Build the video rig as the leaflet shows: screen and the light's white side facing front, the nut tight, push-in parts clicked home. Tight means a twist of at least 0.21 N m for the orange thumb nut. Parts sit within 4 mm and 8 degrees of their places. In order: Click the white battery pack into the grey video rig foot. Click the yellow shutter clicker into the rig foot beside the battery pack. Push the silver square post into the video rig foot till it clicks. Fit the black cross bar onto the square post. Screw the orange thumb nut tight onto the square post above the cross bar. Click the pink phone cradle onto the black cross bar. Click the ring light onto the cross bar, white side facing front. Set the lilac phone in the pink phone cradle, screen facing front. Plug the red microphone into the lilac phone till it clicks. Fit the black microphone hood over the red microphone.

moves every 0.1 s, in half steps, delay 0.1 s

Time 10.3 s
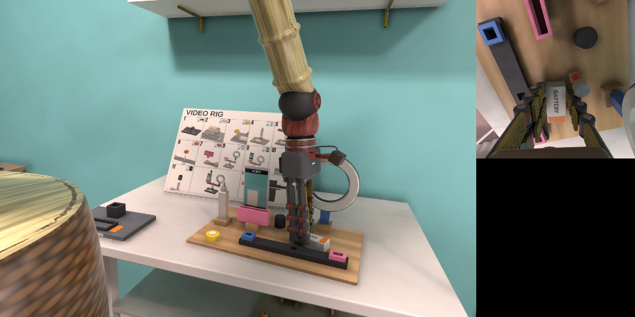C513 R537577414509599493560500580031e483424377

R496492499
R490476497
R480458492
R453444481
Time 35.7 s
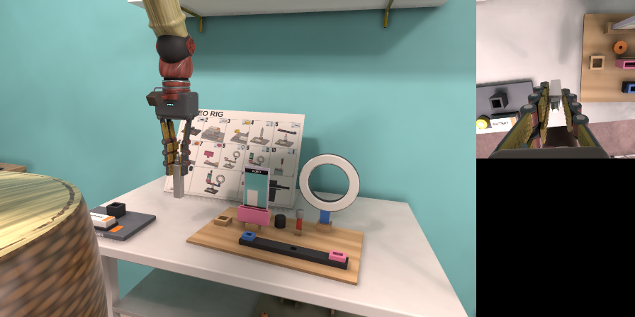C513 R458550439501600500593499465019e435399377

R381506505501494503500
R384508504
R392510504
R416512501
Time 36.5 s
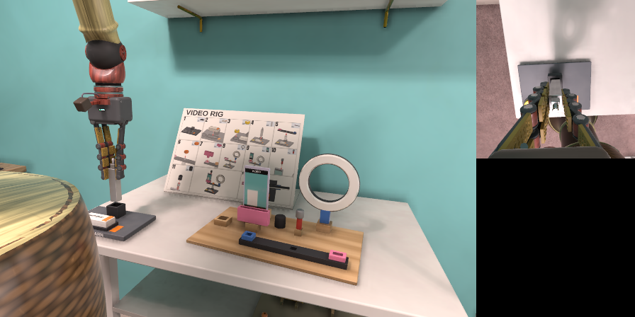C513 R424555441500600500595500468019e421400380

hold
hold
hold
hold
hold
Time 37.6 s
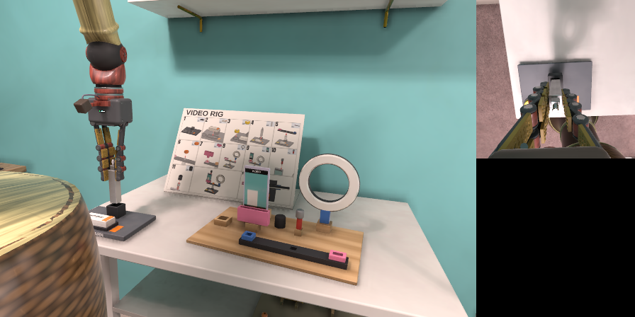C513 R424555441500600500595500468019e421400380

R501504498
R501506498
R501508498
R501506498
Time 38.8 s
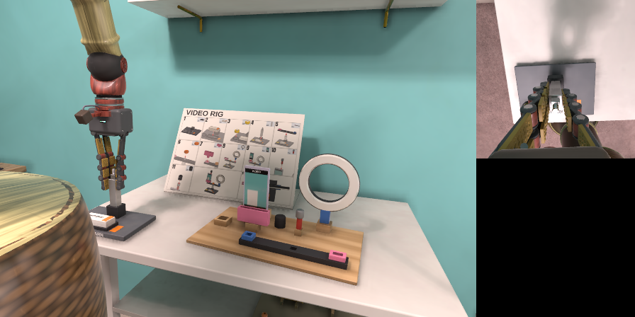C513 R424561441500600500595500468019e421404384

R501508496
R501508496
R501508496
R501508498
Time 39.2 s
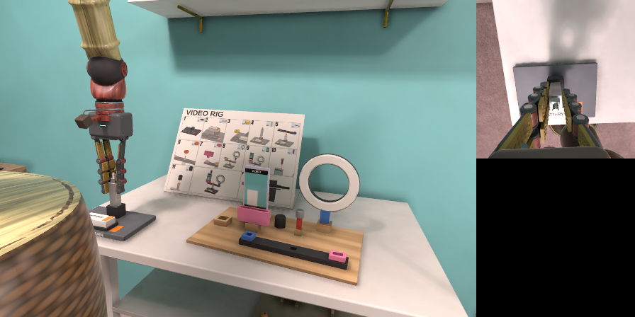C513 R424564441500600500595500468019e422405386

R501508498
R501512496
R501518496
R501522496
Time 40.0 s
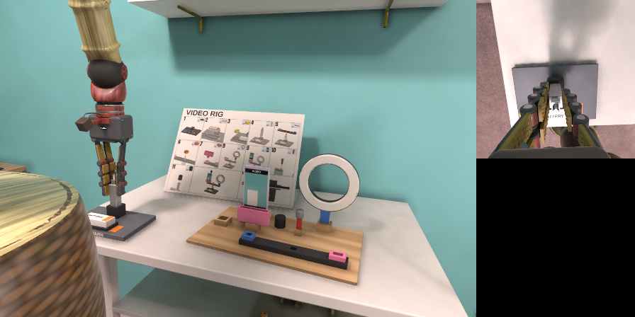C513 R424565441500600500595500468019e422406387

R501506496
R501502496
R501496496
R501492496
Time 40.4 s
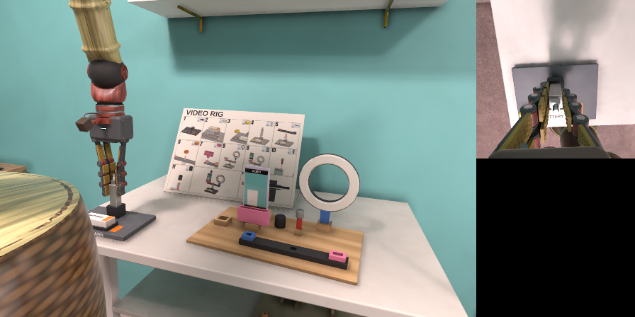C513 R424565441500600500595500468019e422406387

R501488496
hold
hold
R501494496
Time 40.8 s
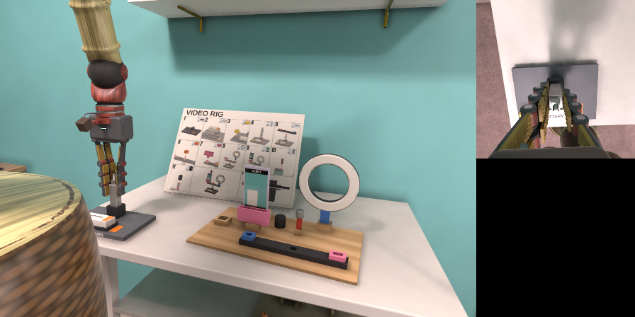C513 R424565441500600500595500468019e422405386

hold
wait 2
R501496498
hold
hold
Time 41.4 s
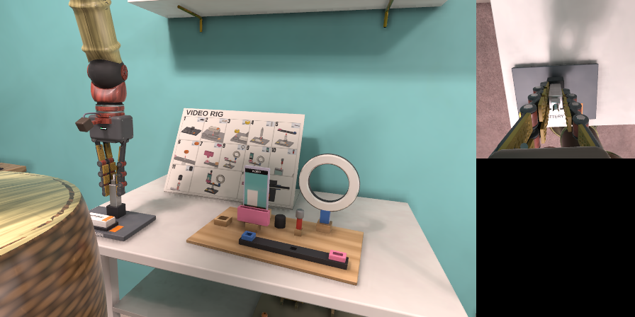C513 R424565441500600500595500468019e422405386

hold
R501496498500500500513
hold
hold
hold
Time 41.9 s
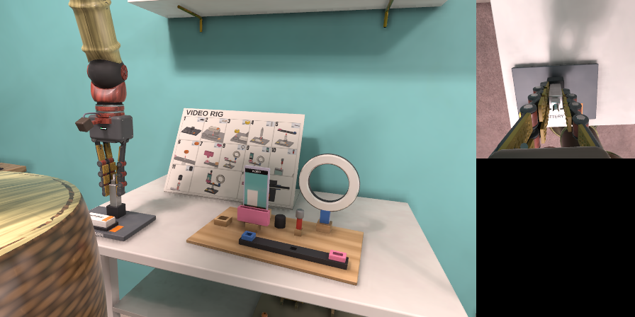C513 R424565441500600500595500468024e422405386

R501498496
hold
R501490496
R501458496
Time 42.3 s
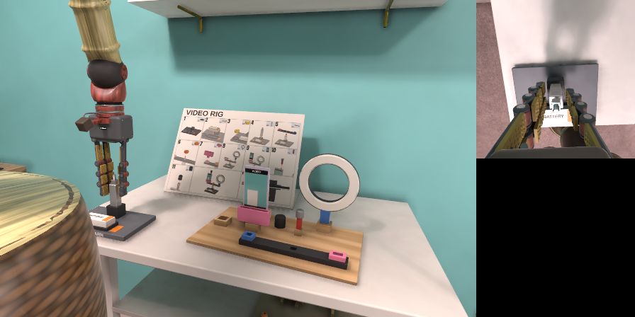C513 R424565441500600500595500468032e422405386

R501422496500502500512
R506396495500508500500
R515390492500518500500
R534400485500530500500
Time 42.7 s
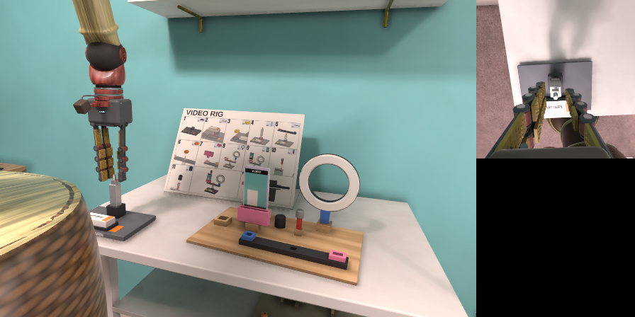C513 R425547440500600500593500463032e421395375

R557414478500536500500
R578432470499540502500
R590448465499540502500
R600468462498542499500
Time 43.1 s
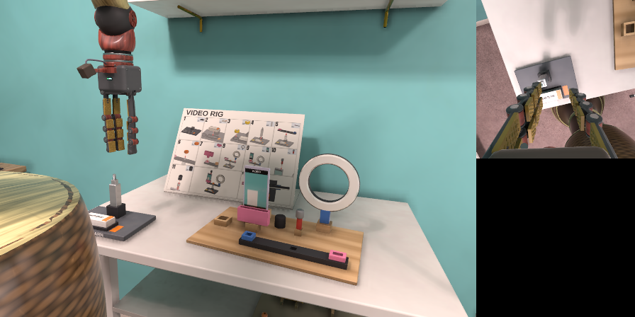C513 R436534436499600501582501443044e426389363

R602486461499540497500
R606502464499540497500
R605514466499540497500
R604524467499542497500
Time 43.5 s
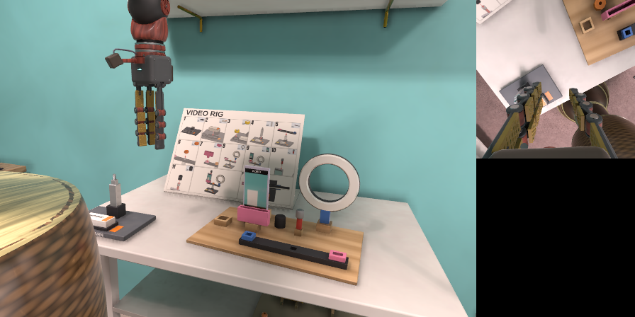C513 R456532429499600501563501423044e433388360

R602532469499542497500
R599538470499540497500
R599542470501540498500
R597546470501540498500
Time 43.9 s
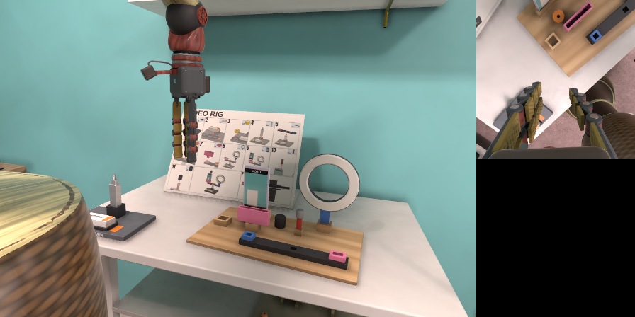C513 R476539424500600500539500408044e443393364

R596546467501542498500
R594546466499540497500
R593546464499540497500
R590548461499540497500
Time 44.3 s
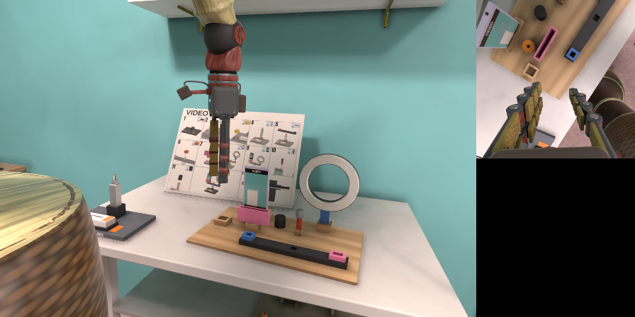C513 R497550418499600499509499400044e456399367

R588548458501542496500
R586550453501542496500
R584550451501540498500
R582550450499540497500
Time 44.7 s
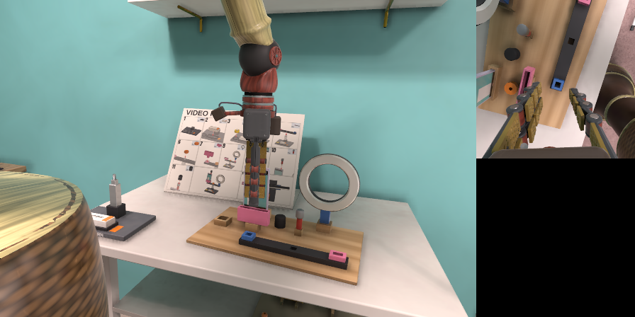C513 R515560409499600500481500402044e469407367

R577550453499538497500
R562546461499530497500
R547536471501522498500
R524520482
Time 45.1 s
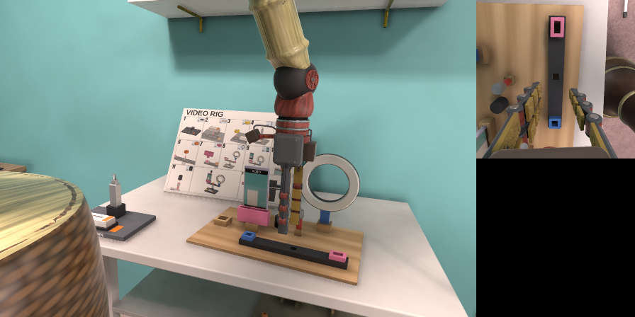C513 R528570402499600499460499408044e480415366

hold
R498496499
hold
hold
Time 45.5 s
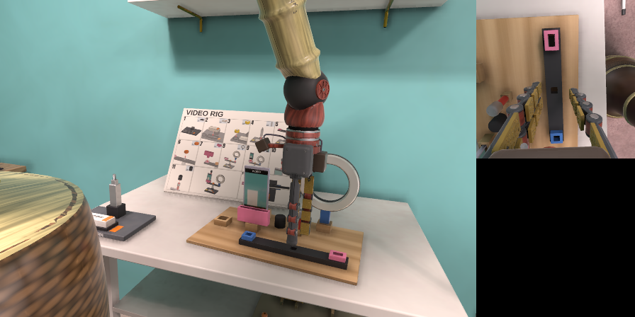C513 R529571401500600499459499409044e481416366

hold
hold
R496496501
R496496501
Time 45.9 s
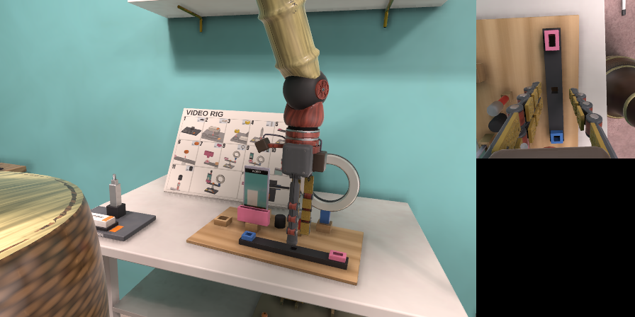C513 R530571401500600499459499409044e481416366

hold
hold
R498518499
R497538501
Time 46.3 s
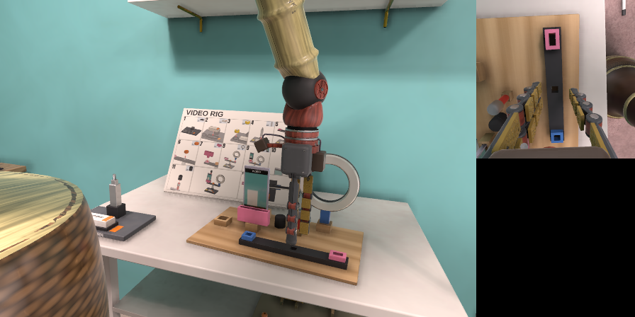C513 R529571401500600499459499409044e481416367

R496548501
R497534501
R496518499
hold
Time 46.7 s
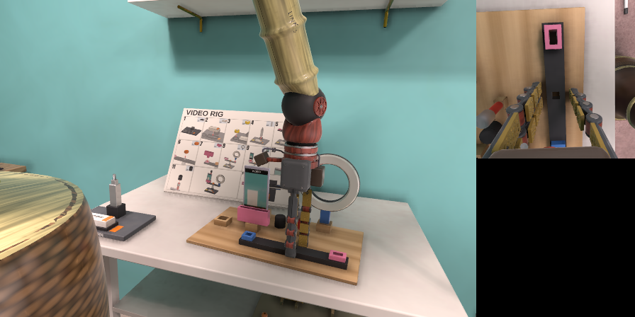C513 R529580402500600499459499409044e484422369

hold
R499496497500500500473
hold
hold
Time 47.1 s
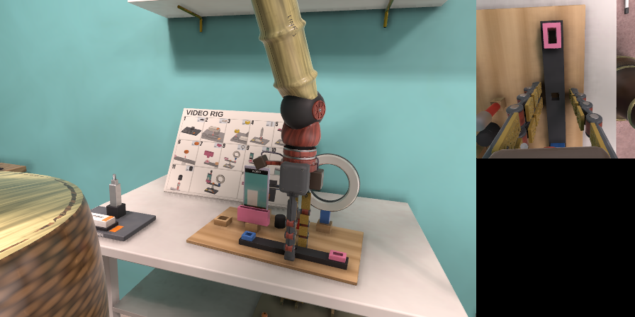C513 R529580402500600499459499409044e484422369

hold
hold
hold
hold
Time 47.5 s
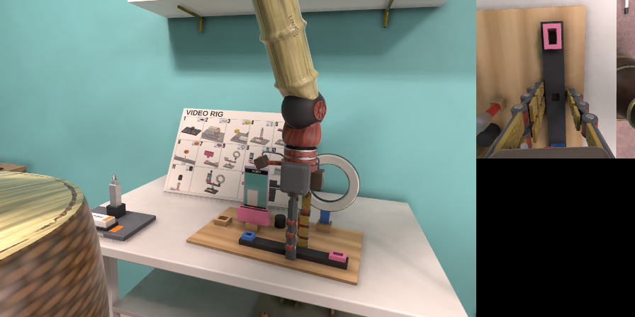C513 R529580402500600499459499409030e484422369

hold
hold
hold
R496492499
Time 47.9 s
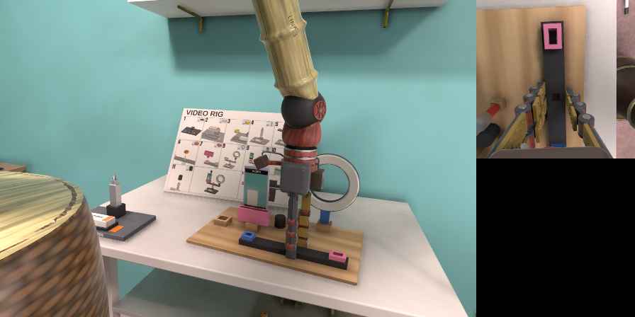C513 R529580402500600499459499409029e484422369

R496478501500490500500
R493458502499478497500
R489446503501468498500
R478446504500462500500
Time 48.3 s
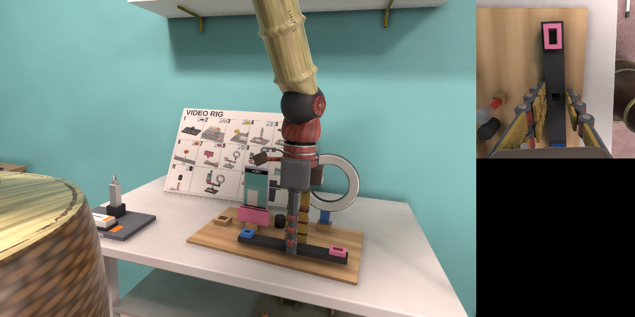C513 R528574402501600499471499404029e481417368

R473452506499460502500
R468456509497460501500
R465460512500460500500
R460462513500460500500
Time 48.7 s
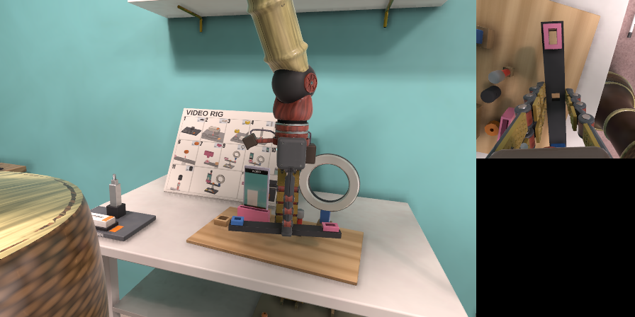C513 R522566404501600499499499400029e474411366

R457464512500462500500
R456468514499462502500
R455470515500460500500
R453474515499460502500
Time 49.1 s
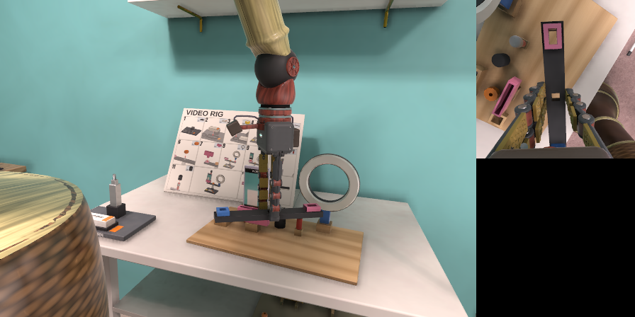C513 R515560406501600499522499403029e467406366

R453474517500460500500
R453476517500460500500
R453478517500460500500
R451480516499462502500
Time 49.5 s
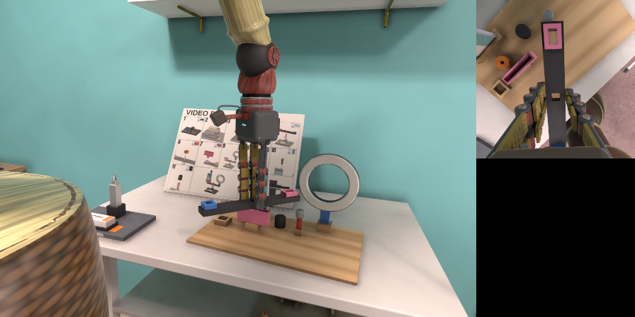C513 R506556410502600499549499413029e461402366

R451482516499462502500
R450482518500460500500
R450482518502460501500
R450482518502460501500
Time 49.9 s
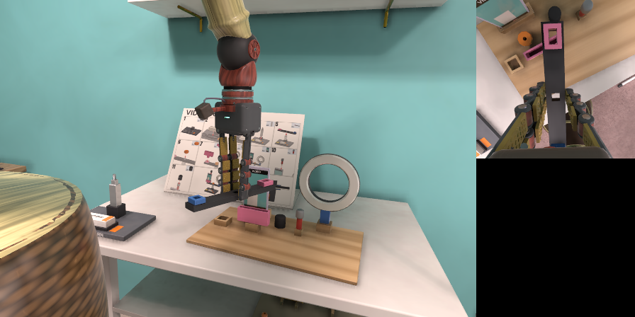C513 R496553413502600499571499430029e455399366

R450484518499460502500
R451486516499460502500
R450488518499460502500
R450488518500462500500
